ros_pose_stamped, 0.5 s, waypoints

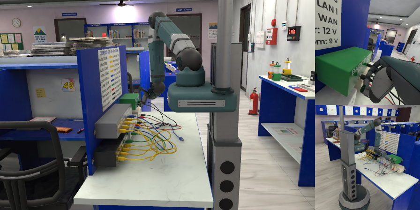R 346 -392 148, 55 -15 -82, 2 -98 19, 0, tips 18 36 106, 18 57 108, 7 45 63. Base. Camera 119 1177 546, 7 -97 -24, -100 -7 -3
pose: {position: {x: 0.3459, y: -0.3922, z: 0.1481}, orientation: {x: 0.954, y: 0.036, z: 0.283, w: 0.088}}
gripper: {position: 0.0004}
thumb: {thumb_x: 0.0180, thumb_y: 0.0355, thumb_z: 0.1060}
index: {index_x: 0.0185, index_y: 0.0571, index_z: 0.1078}
middle: {middle_x: 0.0066, middle_y: 0.0448, middle_z: 0.0631}
base: {forward: 0.0000, left: 0.0000, turn_left: 0.000}

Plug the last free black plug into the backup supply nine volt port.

pose: {position: {x: 0.3581, y: -0.3922, z: 0.1485}, orientation: {x: 0.954, y: 0.046, z: 0.283, w: 0.084}}
gripper: {position: 0.0000}
thumb: {thumb_x: 0.0210, thumb_y: 0.0536, thumb_z: 0.0956}
index: {index_x: 0.0225, index_y: 0.0385, index_z: 0.0952}
middle: {middle_x: 0.0066, middle_y: 0.0448, middle_z: 0.0632}
